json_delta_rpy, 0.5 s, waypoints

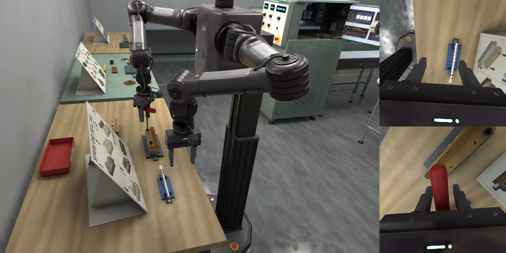R 366 -102 127, 1 -2 -100, 64 77 -1, 40. L 288 332 173, 0 -1 -100, 100 0 0, 64. Base. Camera 478 1036 725, -25 -83 -49, -96 26 4

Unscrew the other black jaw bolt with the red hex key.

{"right": {"position": {"x": 0.5, "y": 0.8, "z": 0.4}, "rotation": {"roll": 0.3, "pitch": -0.2, "yaw": 0.1}, "grip": 0.82}, "left": {"position": {"x": 0.0, "y": 0.1, "z": 0.0}}, "base": {"forward": 0.0, "left": -0.1, "turn_left": 0.0}}
